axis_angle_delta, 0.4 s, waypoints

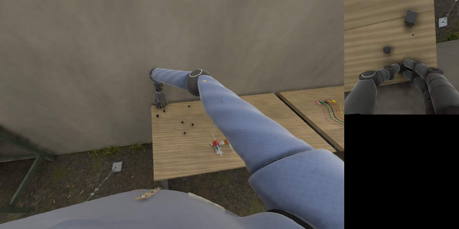R 888 241 23, 0 0 -100, -4 100 0, 8, tips 0 -16 177, 15 15 178, -15 15 178. Base. Camera 135 12 835, 63 10 -77, 16 -99 0

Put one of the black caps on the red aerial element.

position: 0.0 0.0 0.0; rotation: 0.75 -0.63 -0.20 0.1; gripper: 0.0; thumb: 0.0 0.5 -0.1; index: 0.0 -0.4 -0.1; middle: 0.0 -0.5 -0.1
base: 0.0 0.0 0.0
